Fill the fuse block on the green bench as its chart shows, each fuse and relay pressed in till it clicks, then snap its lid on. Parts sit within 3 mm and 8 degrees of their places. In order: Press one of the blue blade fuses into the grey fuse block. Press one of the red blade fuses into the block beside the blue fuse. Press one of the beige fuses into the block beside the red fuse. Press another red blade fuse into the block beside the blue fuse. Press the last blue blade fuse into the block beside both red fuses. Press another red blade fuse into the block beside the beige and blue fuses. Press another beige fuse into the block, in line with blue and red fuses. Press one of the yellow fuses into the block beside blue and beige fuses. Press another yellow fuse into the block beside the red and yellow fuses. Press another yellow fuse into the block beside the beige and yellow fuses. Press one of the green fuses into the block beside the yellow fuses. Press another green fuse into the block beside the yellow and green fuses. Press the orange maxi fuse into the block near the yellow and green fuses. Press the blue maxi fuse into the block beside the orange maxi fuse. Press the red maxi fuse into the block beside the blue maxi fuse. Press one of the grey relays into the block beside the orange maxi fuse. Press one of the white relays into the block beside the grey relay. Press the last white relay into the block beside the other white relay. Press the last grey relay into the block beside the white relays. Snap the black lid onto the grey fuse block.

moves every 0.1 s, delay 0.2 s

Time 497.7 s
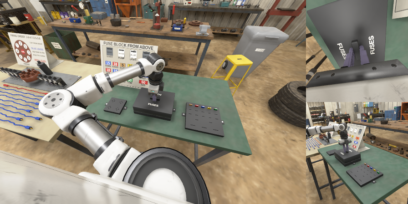C550 R499613354501600500524499597018e427562300

R500500500
hold
hold
R500499500
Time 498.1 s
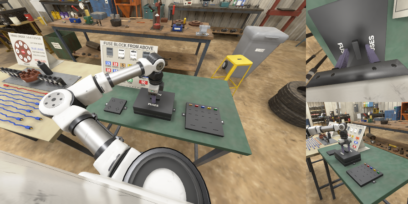C550 R499613354501600500524500597051e427562301

R500490500
R500480500500500500540
R500468500501500500540
R500458500500500500540
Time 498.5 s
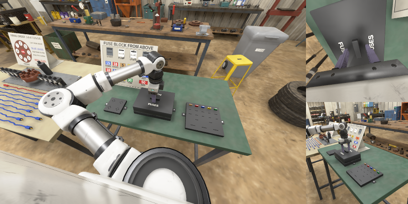C550 R499610354501600499524500597051e427561301

R500454500500500500540
R500455500500500500540
R500462500500500500540
R500470500500500500527
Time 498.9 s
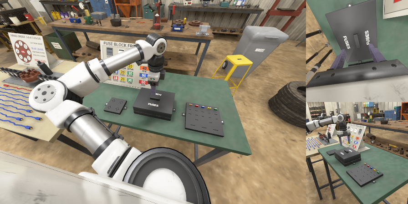C550 R499593354501600500524500597076e429553300

R500484500
R500495500
hold
hold
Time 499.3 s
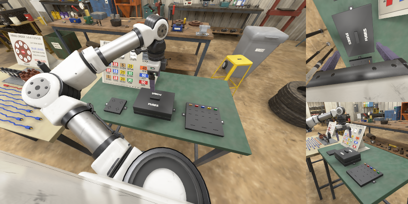C550 R499582354501600500524500597110e430547300

hold
hold
hold
hold
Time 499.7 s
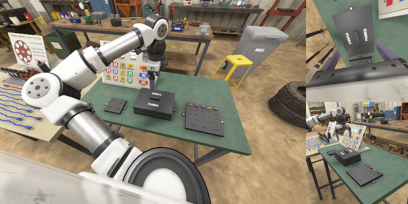C550 R499582354501600500524500597110e430547300

hold
hold
hold
hold
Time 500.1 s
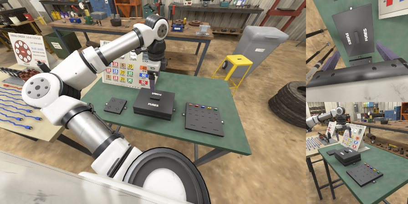C550 R499582354501600500524500597110e430547300

done
